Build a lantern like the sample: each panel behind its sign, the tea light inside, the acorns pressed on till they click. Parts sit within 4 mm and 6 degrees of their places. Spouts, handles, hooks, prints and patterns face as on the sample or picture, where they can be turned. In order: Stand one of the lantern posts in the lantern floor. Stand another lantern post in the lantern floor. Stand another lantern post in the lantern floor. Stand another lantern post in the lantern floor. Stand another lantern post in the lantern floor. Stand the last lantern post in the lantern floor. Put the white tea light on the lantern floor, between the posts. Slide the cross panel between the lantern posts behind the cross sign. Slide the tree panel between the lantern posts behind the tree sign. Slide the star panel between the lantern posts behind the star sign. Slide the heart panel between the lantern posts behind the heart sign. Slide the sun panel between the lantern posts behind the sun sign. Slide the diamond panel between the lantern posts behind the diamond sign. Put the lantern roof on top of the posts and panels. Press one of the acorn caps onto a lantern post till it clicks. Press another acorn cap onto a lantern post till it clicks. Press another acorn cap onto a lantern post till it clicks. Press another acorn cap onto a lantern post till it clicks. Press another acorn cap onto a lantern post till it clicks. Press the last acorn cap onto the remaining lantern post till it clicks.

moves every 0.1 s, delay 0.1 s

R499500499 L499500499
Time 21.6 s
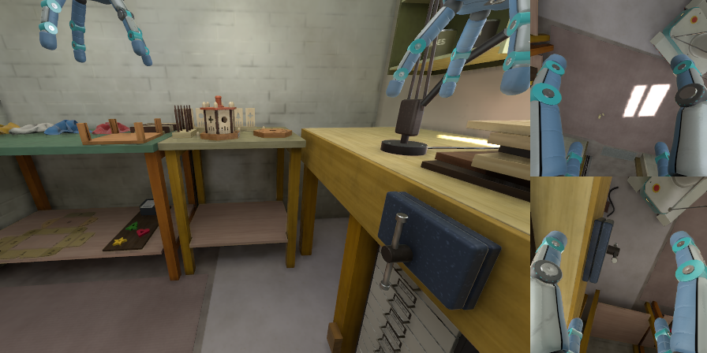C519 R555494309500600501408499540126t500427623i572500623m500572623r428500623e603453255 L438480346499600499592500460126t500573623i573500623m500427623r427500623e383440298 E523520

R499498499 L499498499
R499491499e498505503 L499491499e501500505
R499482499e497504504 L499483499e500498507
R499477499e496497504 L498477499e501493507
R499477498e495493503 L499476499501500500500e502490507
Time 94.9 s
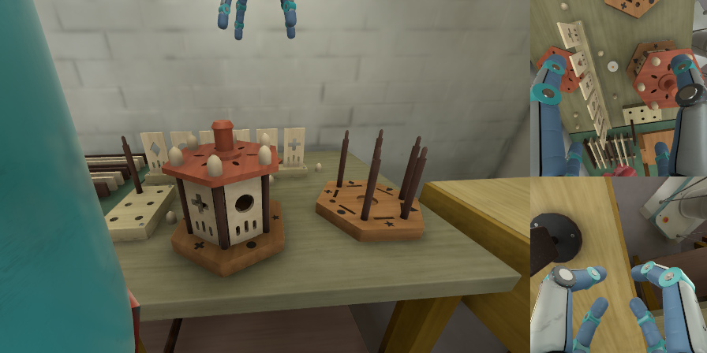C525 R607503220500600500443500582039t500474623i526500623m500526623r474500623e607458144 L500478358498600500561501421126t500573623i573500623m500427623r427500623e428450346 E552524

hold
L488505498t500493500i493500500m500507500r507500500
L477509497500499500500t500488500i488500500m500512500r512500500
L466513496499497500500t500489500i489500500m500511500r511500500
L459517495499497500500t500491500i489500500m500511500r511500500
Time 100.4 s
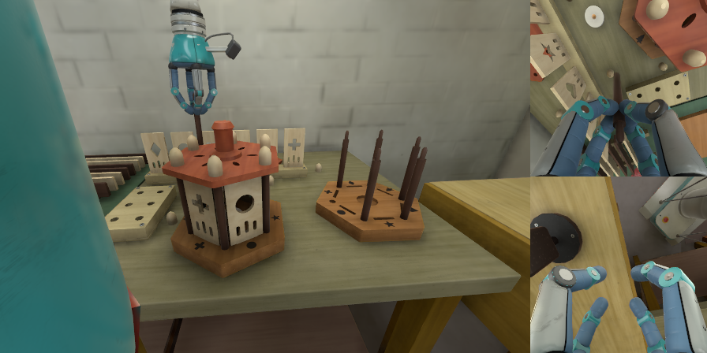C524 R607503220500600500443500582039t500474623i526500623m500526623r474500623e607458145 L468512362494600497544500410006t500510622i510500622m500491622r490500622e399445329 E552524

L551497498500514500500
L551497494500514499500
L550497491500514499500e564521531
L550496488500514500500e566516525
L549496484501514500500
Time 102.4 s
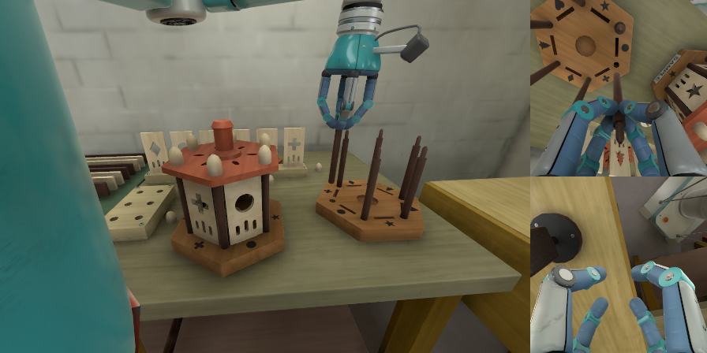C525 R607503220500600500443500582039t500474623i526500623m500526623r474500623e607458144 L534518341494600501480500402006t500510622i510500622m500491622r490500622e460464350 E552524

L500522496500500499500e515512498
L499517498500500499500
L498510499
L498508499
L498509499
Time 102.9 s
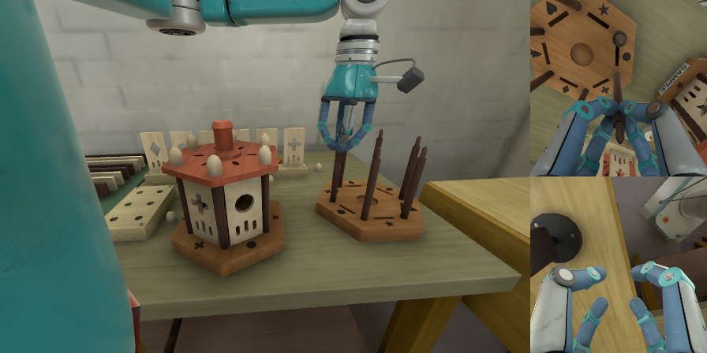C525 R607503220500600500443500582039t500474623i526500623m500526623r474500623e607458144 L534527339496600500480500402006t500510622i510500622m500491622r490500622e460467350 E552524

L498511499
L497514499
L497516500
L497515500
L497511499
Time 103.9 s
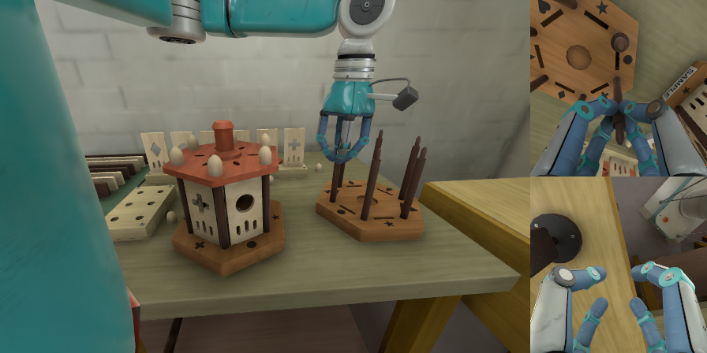C524 R607503220500600500443500582039t500474623i526500623m500526623r474500623e607458145 L534532340497600501480500402006t500510622i510500622m500491622r490500622e460470351 E552524

Lt500501500i501500500m500499500r499500500
L498500499t500502500i502500500m500498500r498500500
L497491499t500503500i503500500m500497500r497500500
L496478499t500504500i504500500m500497500r496500500
L493466501500498500500t500512500i512500500m500488500r488500500
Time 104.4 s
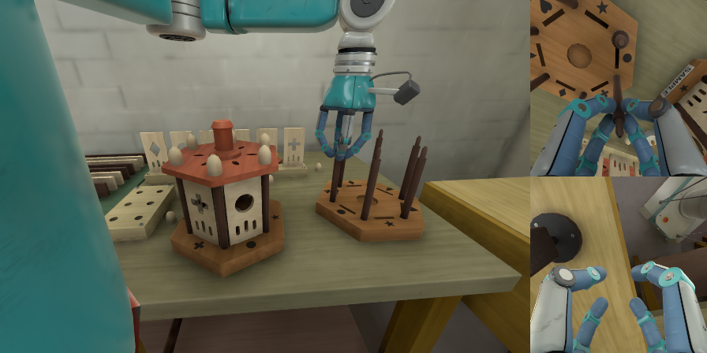C525 R607503220500600500443500582039t500474623i526500623m500526623r474500623e607458144 L534529339496600500480499402012t500513623i513500623m500488622r487500623e460469350 E552524

L486462506500496499500t500520500i520500500m500480500r480500500
L472473514500494499500t500522501i523500501m500477501r477500501
L459487521500493499500t500515500
L453496524500492499500r490500500
L452500525500491499500m500495500
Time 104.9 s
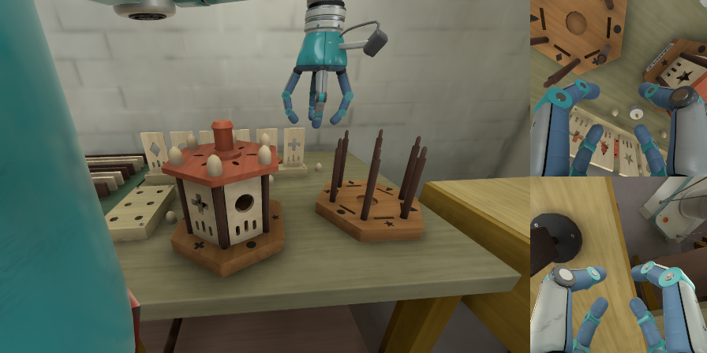C525 R607503220500600500443500582039t500474623i526500623m500526623r474500623e607458144 L521515347497600500489500401059t500537623i536500624m500465623r464500623e447462351 E552524

L453503525500491499500e471496496
L453506524500491499500
L454511524500492499500
L458519522500492499500
L472533515500494499500
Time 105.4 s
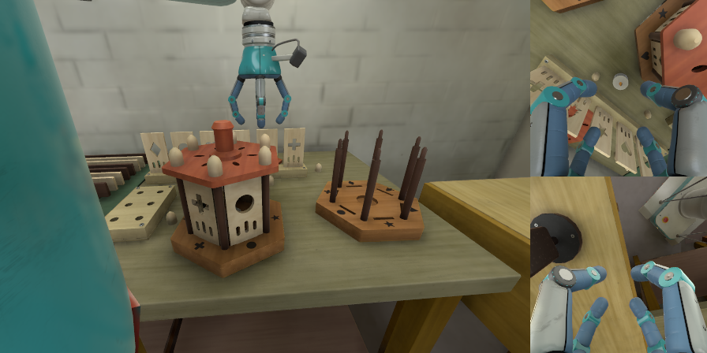C524 R607503220500600500443500582039t500474623i526500623m500526623r474500623e607458144 L496518361499600500506500400064t500538623i539500624m500461623r461500623e422457346 E552524

L487545507500497499500
L496550502
L499548500
L499538499
L498526499
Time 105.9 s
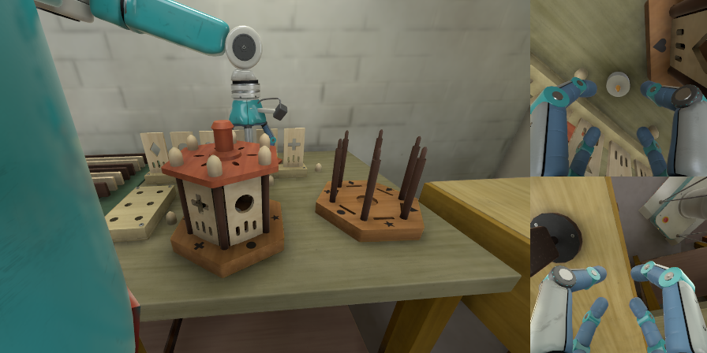C525 R607503220500600500443500582039t500474623i526500623m500526623r474500623e607458144 L491542364500600499510499401064t500538623i539500624m500461623r461500623e419462346 E552524

L498513500
hold
hold
hold
L498501499
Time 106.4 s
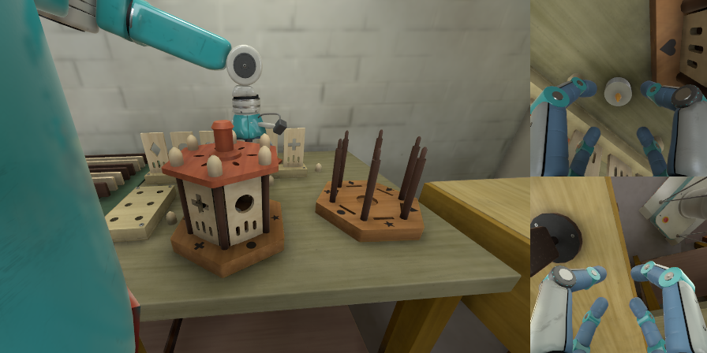C525 R607503220500600500443500582039t500474623i526500623m500526623r474500623e607458144 L491547364500600500510500401064t500538623i539500624m500461623r461500623e420466347 E552524

L498502499t500496500i495500500m500504500r504500500
L499509500t500495500i494500500m500505500r505500500
L499516500m500505500r505500500
L498519500t500495500i494500500m500505500r505500500
L499520499t500495500i494500500m500505500r505500500e521516508
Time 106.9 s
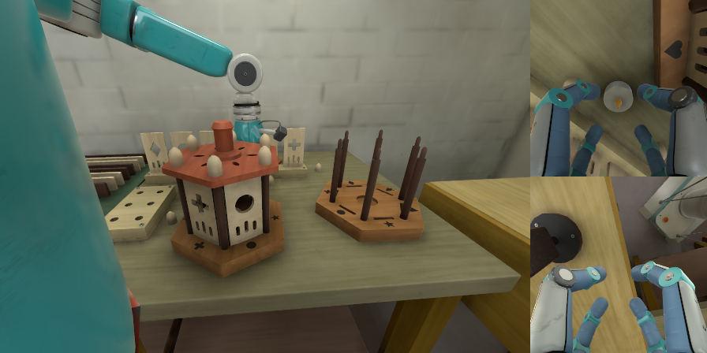C525 R607503220500600500443500582039t500474623i526500623m500526623r474500623e607458144 L491551364500600500510500401055t500534623i533500624m500465623r466500623e421467347 E552524

L499518499t500495500i494500500m500505500r505500500e521515507
L499513500501500500500t500495500i494500500m500505500r505500500e519517506
L498507500t500495500i494500500m500505500r505500500
Lt500495500i494500500m500505500r505500500
Lt500495500i494500499m500505500r505500500
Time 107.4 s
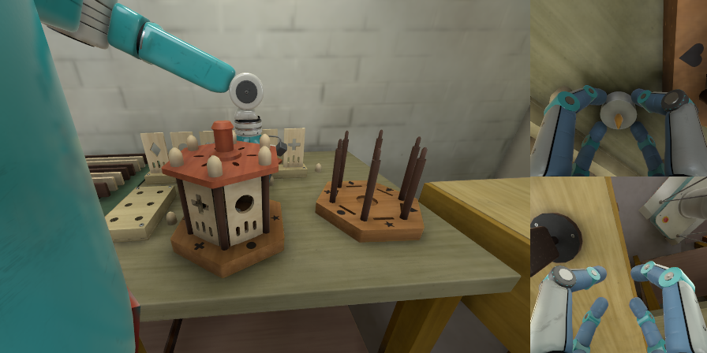C525 R607503220500600500443500582039t500474623i526500623m500526623r474500623e607458144 L491558364500600500510500401040t500526623i525500624m500473623r473500623e423471348 E552524

Lt500496500i494500499m500505500r505500500
Lt500495500i499500500m500505500r501500500
Lt500498499i495500498m500505498r505500498
Lt500494497i489500495m500510495r511500495
Lt500490495i483500492m500516493r517500493
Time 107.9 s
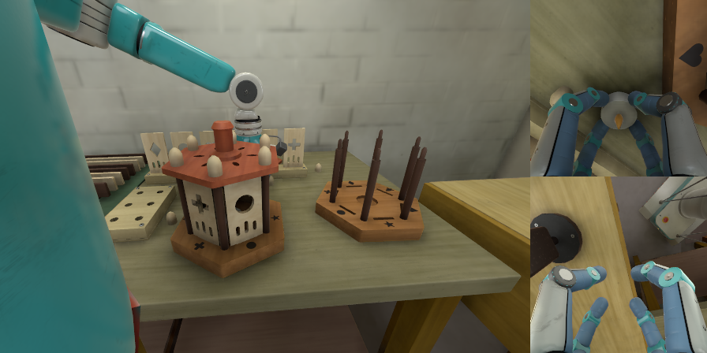C525 R607503220500600500443500582039t500474623i526500623m500526623r474500623e607458144 L491558364500600500510500401034t500523623i522500624m500476624r475500623e423471348 E552524

Lr516500494
L498500499
L498493499i485500494
L498482500
L498469500
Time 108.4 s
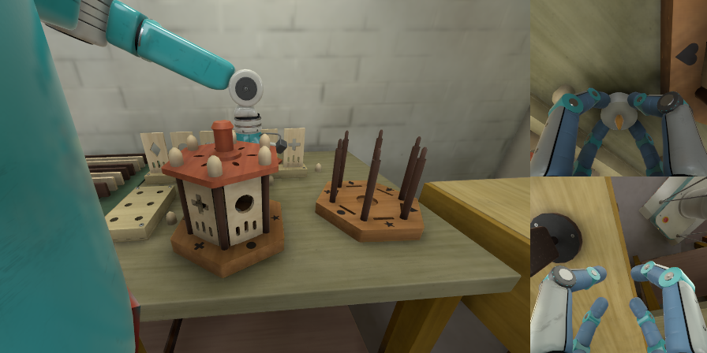C525 R607503220500600500443500582039t500474623i526500623m500526623r474500623e607458144 L491555364500600500510500401032t500522623i521500623m500476623r476500623e423470348 E552524

L499459498
L498452498
L499450498
L507453496500504500500
L517460492500509500500
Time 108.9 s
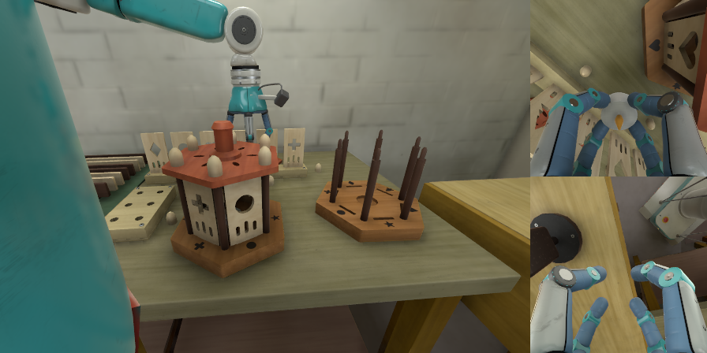C524 R607503220500600500443500582039t500474623i526500623m500526623r474500623e607458145 L492531363500600500510500400032t500522623i521500623m500476623r476500623e418460345 E552524

L530472488500514500500
L540482484500516500500e554512517
L545489482500517500500e562514516
L547491481500517500500e563513512
L546493481500517500500
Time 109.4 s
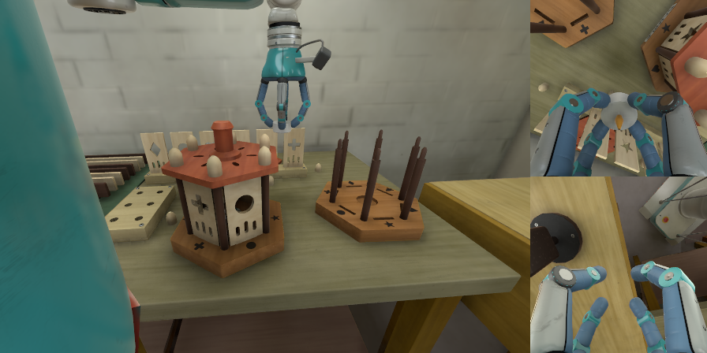C525 R607503220500600500443500582039t500474623i526500623m500526623r474500623e607459144 L513518355500600500481500402032t500522623i521500623m500477623r476500623e432460349 E552524

L546494481500517500500
L547496480500517499500
L547500480500517499500
L545507481500517500500
L542516482500517500500
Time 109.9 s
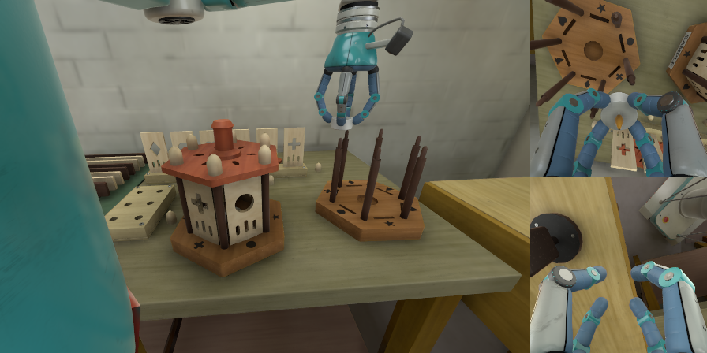C525 R607503220500600500443500582039t500474623i526500623m500526623r474500623e607458144 L539516345500600500451500413032t500522623i521500623m500477623r476500623e459463350 E552524

L532529486500517499500
L521541491500515499500
L508547496500509500500
L501546499e519526491
L498537499500501499500e516520492
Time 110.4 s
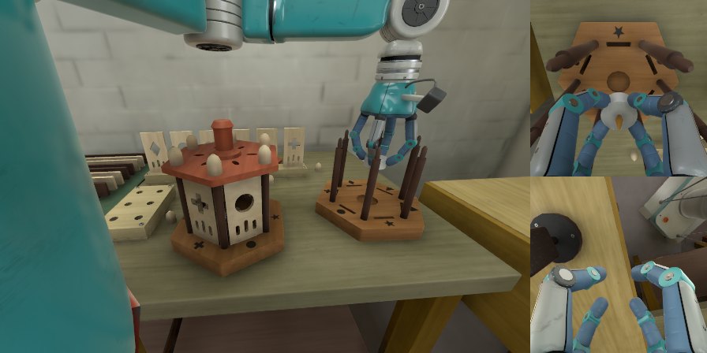C525 R607503220500600500443500582039t500474623i526500623m500526623r474500623e607458144 L552535339499600500431499428032t500522623i521500623m500477623r476500623e476473346 E552524

L498526499
L498513499
hold
L498500499
hold
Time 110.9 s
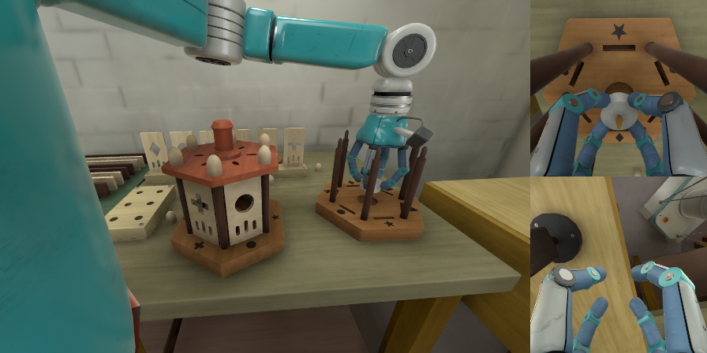C525 R607503220500600500443500582039t500474623i526500623m500526623r474500623e607458144 L552545339500600500430500428032t500522623i521500623m500477623r476500623e477479345 E552524

hold
hold
L498499499
L498499498
hold
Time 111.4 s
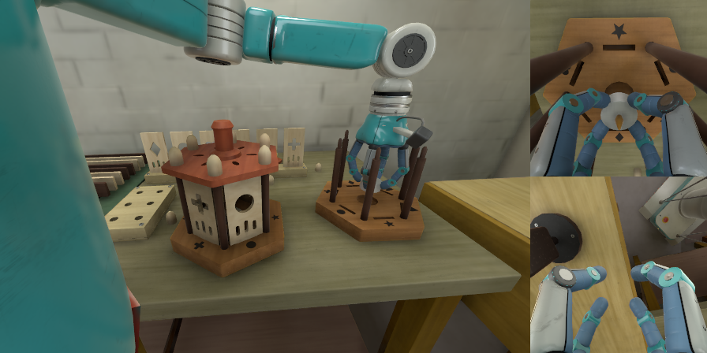C525 R607503220500600500443500582039t500474623i526500623m500526623r474500623e607458144 L552545339500600500430500428032t500522623i521500623m500477623r476500623e476479345 E552524

hold
hold
L498507499
L498514499501500501500
L498516499
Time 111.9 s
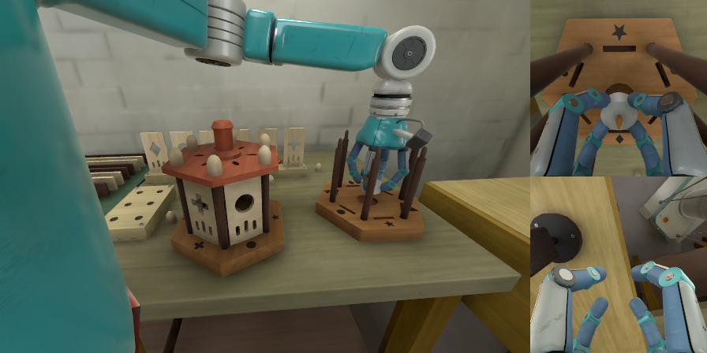C525 R607503220500600500443500582039t500474623i526500623m500526623r474500623e607458144 L552546339499600500430500428032t500522623i521500623m500477623r476500623e477479345 E552524

L498513499
L497510500
L498507499
L498506499
L498505499
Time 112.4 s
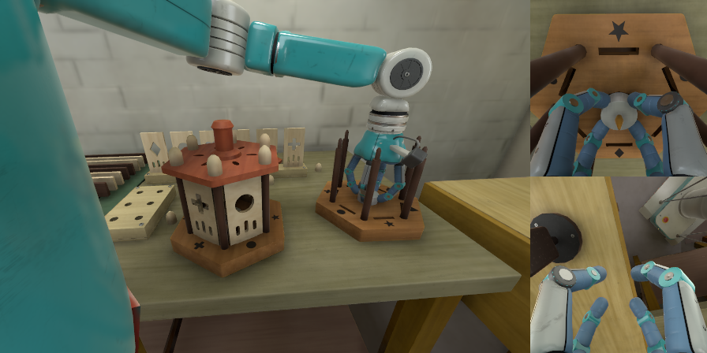C525 R607503220500600500443500582039t500474623i526500623m500526623r474500623e607458144 L552552339499600501430500428032t500522623i521500623m500477623r476500623e478482344 E552524

L498503499
hold
L498501499i486500494m499514494r516500493
hold
hold
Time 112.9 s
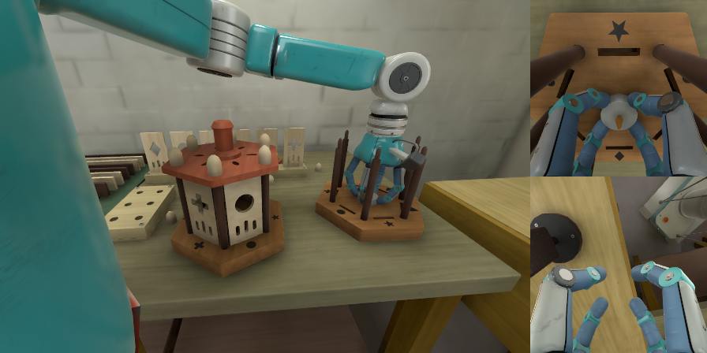C525 R607503220500600500443500582039t500474623i526500623m500526623r474500623e607458144 L552553339499600501430500428032t500522623i521500623m500476623r476500623e478483344 E552524

hold
Lt500495498i493500497m499507497r508500497
Lt500501500i499500500m500501500r501500500
Lt500502500i501500500m500499500r499500500
Lt500503500i503500500m500497500r497500500
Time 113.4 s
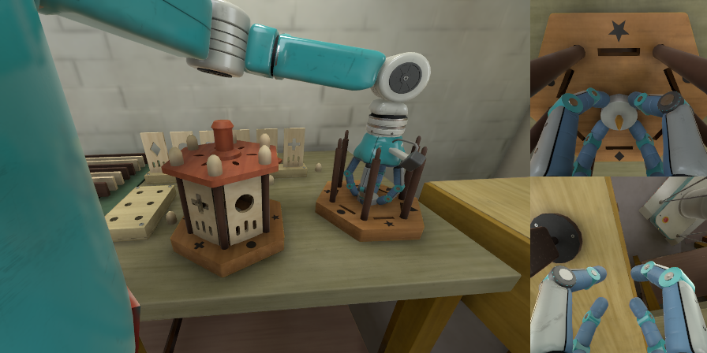C525 R607503220500600500443500582039t500474623i526500623m500526623r474500623e607458144 L552553339499600501430500428034t500523623i522500623m500475623r475500623e478483344 E552524

Lt500503500i504500500m500496500r497500500
Lt500506500i509500500m500493500r493500500
Lt500506500i509500500m500495500r495500500
Li509500500r497500500
Li507500500
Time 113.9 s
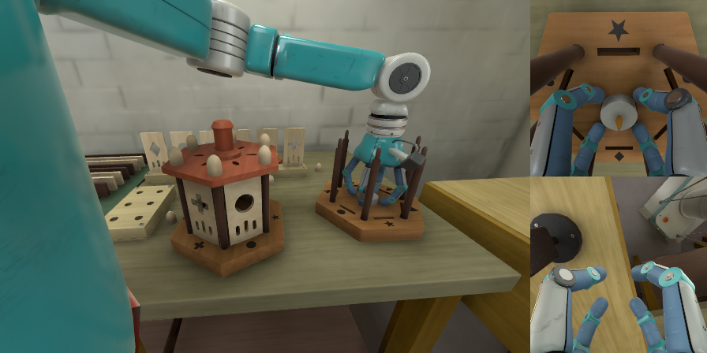C525 R607503220500600500443500582039t500474623i526500623m500526623r474500623e607458144 L552553339499600501430500428047t500530623i530500623m500469623r469500623e478483344 E552524

hold
hold
Lt500501500
L498494499
L498482499i499500500
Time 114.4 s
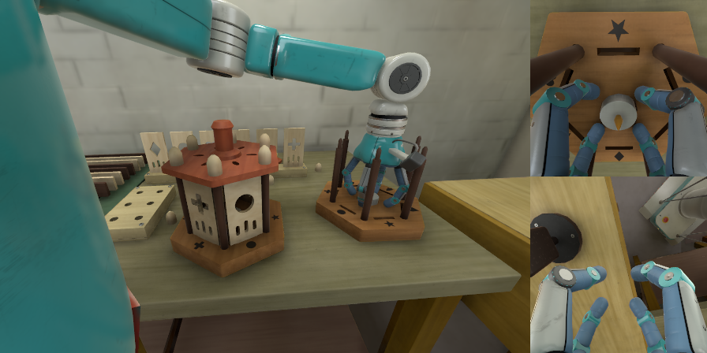C525 R607503220500600500443500582039t500474623i526500623m500526623r474500623e607458144 L552553339499600501430500428050t500531623i535500623m500469623r468500623e478483344 E552524

L498468498i497500500
L498457498
L498450499
L497447501e513477495
L491451508e507478497
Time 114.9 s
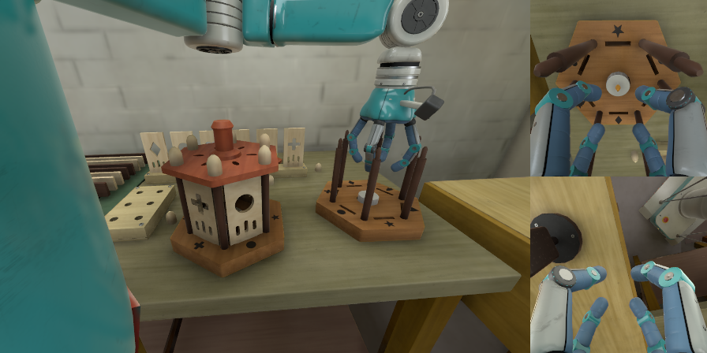C525 R607503220500600500443500582039t500474623i526500623m500526623r474500623e607458144 L552532340499600501431500428050t500532623i532500623m500469623r468500623e476475346 E552524

L483459520499499499500e501483500
L476471531
L472479540500499500500
L468489543500499500500
L468494543
